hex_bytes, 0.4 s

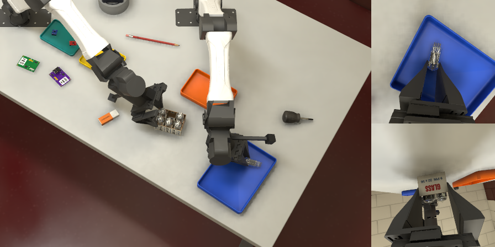R -25 1635 805, 74 64 -21, 27 0 96, 55. L 235 1646 674, 31 95 -9, -25 -1 -97, 21. Camera 1667, 3 90 43, 100 -4 0

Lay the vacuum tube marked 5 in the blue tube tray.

8088097EC80080080000C7F37E680981A7FC80A83A
